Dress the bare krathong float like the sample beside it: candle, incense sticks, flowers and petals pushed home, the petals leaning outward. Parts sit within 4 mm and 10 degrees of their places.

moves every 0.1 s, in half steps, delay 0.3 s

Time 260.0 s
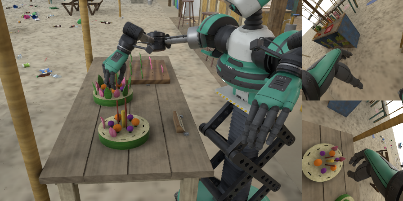C527 R461605490491595528436517425021t514528624i524564626m506565625r490540566l478539559e504581571 L561583374500600500573500568096t515512623i521394624m504394625r487393622l472396602e662557389

hold
hold
hold
B500495495
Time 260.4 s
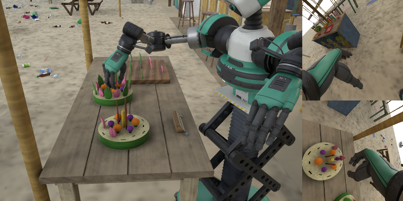C527 R462605491492595529436518425021t514528624i524564626m506565626r490540566l478539559e504581571 L561584374500600500573500568096t515512623i521394624m504394625r487393622l472396602e662557389

B499486486
B499476475
B498467466
B498458458
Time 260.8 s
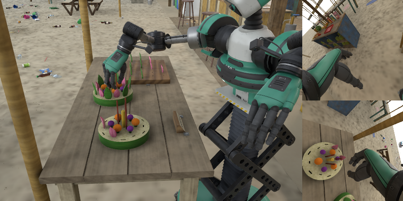C527 R462605491492595530435518426021t514528624i524564626m506565626r490540566l478539559e504581572 L560584374500600500574500568096t515512623i521394624m504394625r487393622l472396602e661557389

B497452452
B496447446
B495443441
B495440439
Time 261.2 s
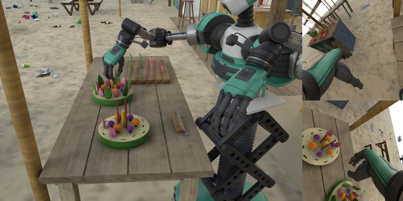C527 R457605517495595530429518432021t514528624i524564626m506565626r490540566l478539559e507581594 L544584391500600500580500560096t515512623i521394624m504394625r487393622l472396602e646557397

B495440438
B495440438
B495442440
B495446445
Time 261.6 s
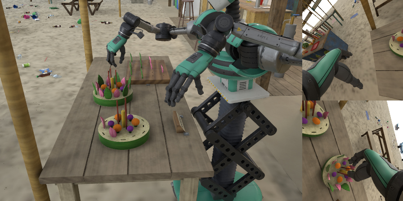C527 R455605565500595531418518445021t514528624i524564626m506565626r490540566l478539559e518581631 L520584426500600500589500546096t515512623i521394624m504394625r487393622l472396602e621557414

B496451450
B497458456
B498465464
B499474473
